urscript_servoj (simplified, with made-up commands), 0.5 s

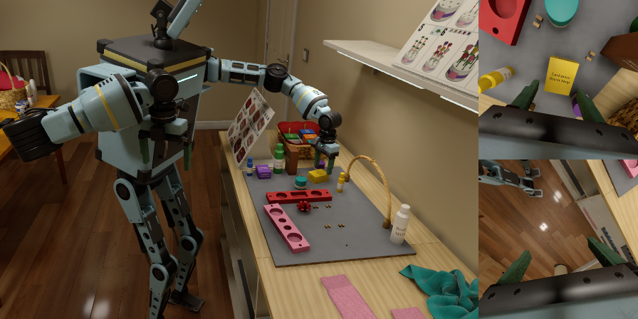R joints 97 81 -62 132 -75 107 -47, 297 -364 1140, 0 0 -100, 99 17 0, 110. L joints 99 31 -116 57 104 -66 75, 588 318 886, 0 0 -100, -79 62 0, 73. Torso joints 499. Base. Camera 831 -1059 1576, -38 82 -44, 90 43 3
right: servoj([1.6933, 1.4220, -1.0865, 2.2994, -1.3069, 1.8716, -0.8233])
right: rq_move(0)
left: servoj([1.7281, 0.5492, -2.0206, 0.9909, 1.8140, -1.1520, 1.3029])
left: rq_move(86)
set_torso([0.499])
set_base([0.000, 0.000, 0.0000])

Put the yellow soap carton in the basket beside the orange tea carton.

left: servoj([1.6886, 0.5341, -2.0128, 0.9562, 1.8054, -1.1294, 1.2902])
left: rq_move(105)
set_base([0.000, 0.000, 0.0001])
